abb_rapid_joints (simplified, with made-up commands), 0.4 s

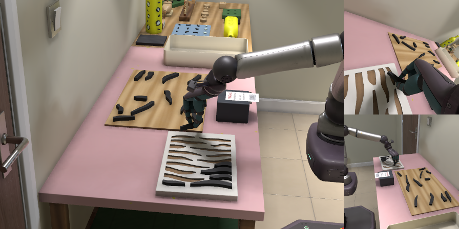R joints -78 39 -73 96 7 50 58, 533 135 72, 0 0 -100, 71 -70 0, 3, tips 15 35 124, 16 60 125, 6 45 63, -10 42 56, -22 42 51. Torso joints 468. Base. Camera 428 1575 774, 11 -90 -42, -99 -13 2
MoveAbsJ [-78.3,38.8,-72.7,96.5,6.6,49.8,58.2], v10, fine, tool0;
g_MoveTo 2.5;
Set_thumb [15.1,35.3,124.0];
Set_index [15.5,60.4,125.3];
Set_middle [6.3,45.2,62.6];
Set_ring [-10.0,42.2,56.0];
Set_little [-21.9,42.0,50.6];
Set_torso [467.8];
Set_base [0.0,0.0,0.0];

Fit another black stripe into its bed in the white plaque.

MoveAbsJ [-82.9,49.9,-74.9,85.3,11.5,73.1,81.2], v200, fine, tool0;
g_MoveTo 0.2;
Set_thumb [16.1,43.5,122.3];
Set_index [16.5,52.9,122.7];
Set_middle [6.3,44.7,62.8];
Set_ring [-10.5,41.7,56.6];
Set_little [-21.2,41.2,51.1];
